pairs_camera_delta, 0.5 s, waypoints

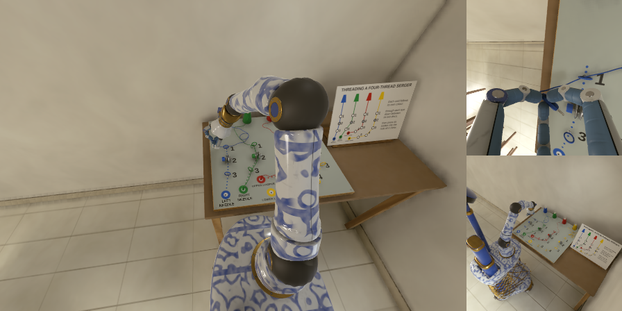R -95 -68 788, -42 44 80, 84 51 16, 10, tips 0 -13 131, 12 6 132, -12 6 132. Base. Head -6 51. Camera 1456, 0 -62 -78

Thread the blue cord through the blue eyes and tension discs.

position x=+2 y=-1 z=-5 rotation rx=-0.2 ry=+2.6 rz=+3.4 grip=-3 thumb thumb_x=+0 thumb_y=+0 thumb_z=+0 index index_x=-3 index_y=-1 index_z=-2 middle middle_x=+3 middle_y=-1 middle_z=-1 | base forward=+0 left=+0 turn_left=+0.0 | head pan=+0.1 tilt=+0.0
